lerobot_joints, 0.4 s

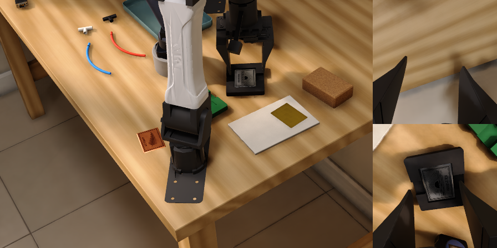R joints 71 9 114 58 91 -22, 161 -67 39, 1 -3 -100, -100 -6 -1, 66. L joints 10 5 92 84 88 10, 300 242 152, -3 -4 -100, -1 100 -4, 75. Camera 235 -1093 856, -15 72 -68, 99 11 -11
{"right_j1.pos": 71.2, "right_j2.pos": 9.3, "right_j3.pos": 113.8, "right_j4.pos": 58.4, "right_j5.pos": 91.3, "right_j6.pos": -22.4, "right_grip.pos": 88, "left_j1.pos": 10.0, "left_j2.pos": 5.5, "left_j3.pos": 92.2, "left_j4.pos": 83.8, "left_j5.pos": 87.5, "left_j6.pos": 10.4, "left_grip.pos": 100}

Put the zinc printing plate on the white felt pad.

{"right_j1.pos": 71.7, "right_j2.pos": 9.8, "right_j3.pos": 114.3, "right_j4.pos": 55.4, "right_j5.pos": 90.9, "right_j6.pos": -21.4, "right_grip.pos": 88, "left_j1.pos": 10.0, "left_j2.pos": 5.5, "left_j3.pos": 92.2, "left_j4.pos": 83.8, "left_j5.pos": 87.5, "left_j6.pos": 10.4, "left_grip.pos": 100}
